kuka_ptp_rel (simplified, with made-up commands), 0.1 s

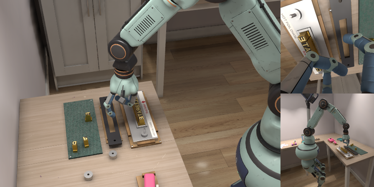R joints 15 25 109 6 38 9, 439 -111 83, 2 2 -100, 88 -47 0, 60, tips 0 29 103, 37 21 147, -37 21 147. Torso joints 264. Base. Camera 320 775 922, 6 -76 -65, -100 -7 0

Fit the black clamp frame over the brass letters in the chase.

PTP_REL {A1 -0.11, A2 1.73, A3 -3.54, A4 -0.71, A5 2.14, A6 -9.31}
GRIP(60.2)
